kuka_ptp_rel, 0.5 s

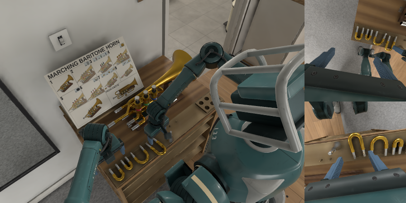R joints 100 -4 -117 91 -79 62 85, 372 78 102, 0 0 -100, -9 100 0, 71. L joints 130 77 -123 125 -80 90 -135, 349 329 247, 1 0 -100, 0 -100 0, 110. Torso joints 356. Base. Camera -20 396 1037, 48 -37 -80, -64 -77 -3

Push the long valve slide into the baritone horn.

R: PTP_REL {A1 -3.89, A2 -2.65, A3 -3.77, A4 -3.01, A5 -2.29, A6 -3.31, A7 -1.20}
L: PTP_REL {A1 0.06, A2 0.06, A3 0.05, A4 -0.04, A5 0.06, A6 0.10, A7 -0.07}
